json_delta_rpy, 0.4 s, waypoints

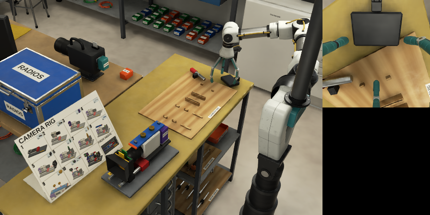R 499 -511 45, -2 9 -100, -52 85 9, 127, tips 0 -70 199, 61 34 200, -60 35 200. Base. Camera -245 1138 1300, 45 -63 -64, -81 -58 1

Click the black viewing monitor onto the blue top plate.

{"arm": {"position": {"x": -0.4, "y": 1.0, "z": -22.4}, "rotation": {"roll": 0.0, "pitch": -0.2, "yaw": 0.0}, "grip": 0.73, "thumb": {"thumb_x": 0.0, "thumb_y": -0.2, "thumb_z": 0.0}, "index": {"index_x": 0.3, "index_y": 0.1, "index_z": 0.0}, "middle": {"middle_x": -0.3, "middle_y": 0.2, "middle_z": 0.0}}, "base": {"forward": 0.0, "left": -0.2, "turn_left": 0.0}}
